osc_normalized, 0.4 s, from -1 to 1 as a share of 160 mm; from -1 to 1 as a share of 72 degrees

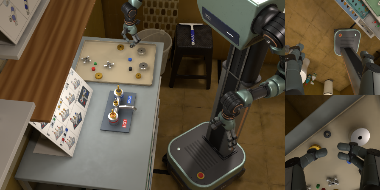R 230 -572 906, 0 0 -100, -33 94 0, 20, tips 0 -19 130, 12 18 131, -12 18 131. L 242 248 967, -1 -2 -100, -7 -100 2, 126, tips 0 75 145, 12 -74 147, -12 -74 147. Base. Camera 996 778 2244, -34 -55 -76, -84 54 -1

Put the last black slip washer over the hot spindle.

[-0.093, -0.111, -0.097, 0.003, 0.002, 0.267, 0.68, 0.000, 0.000, 0.000, 0.000, 0.000, 0.000, 0.000, 0.000, 0.000, 0.000, 0.000, 0.000, 0.000, 0.000, 0.000, -1.00, 0.000, 0.000, 0.000, 0.000, 0.000, 0.000, 0.000, 0.000, 0.000, 0.000, 0.000, 0.000]
